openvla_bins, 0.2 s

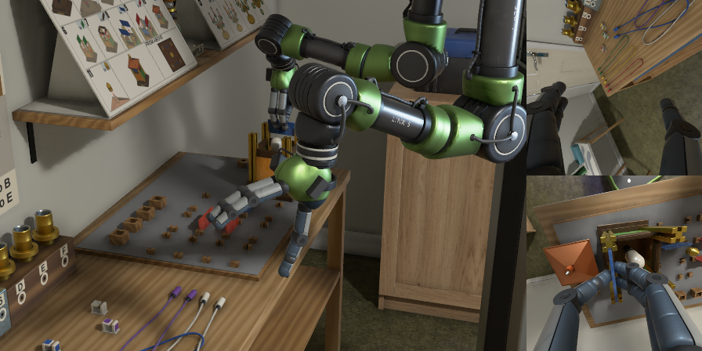R 47 -130 1995, -3 95 31, -40 27 -88, 0, tips 0 -10 144, 12 6 147, -12 7 146. L -13 96 1157, -63 77 -2, 64 54 55, 126, tips 0 75 145, 12 -74 147, -12 -74 147. Base. Camera 790, 0 -93 -37

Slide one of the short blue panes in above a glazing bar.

128 134 130 128 128 128 0 128 124 129 128 132 129 128 131 129 128 128 128 128 128 128 255 128 128 128 128 128 128 128 128 128 128 128 128
